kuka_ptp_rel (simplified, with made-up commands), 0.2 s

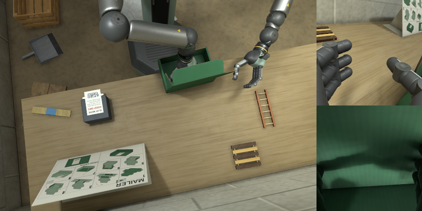R joints 94 8 -114 100 -63 -12 85, 496 18 879, 20 5 -98, -11 99 3, 126, tips 0 -77 144, 23 75 146, 0 74 147, -23 74 147. L joints 34 73 -66 108 10 10 165, 611 239 1003, 73 -66 -17, -64 -75 17, 51, tips 0 35 145, 23 -33 147, 0 -33 147, -23 -33 147. Torso joints 770. Base. Camera 846 -194 2009, -19 4 -98, 19 98 0

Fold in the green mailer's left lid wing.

R: PTP_REL {A1 -0.04, A2 0.10, A3 -0.02, A4 -0.06, A5 0.15, A6 0.06, A7 -0.32}
R: GRIP(125.6)
R: SET_thumb({thumb_x 0.0, thumb_y 1.9, thumb_z 0.3})
L: PTP_REL {A1 -1.73, A2 2.58, A3 -0.13, A4 4.13, A5 1.48, A6 -1.41, A7 -0.67}
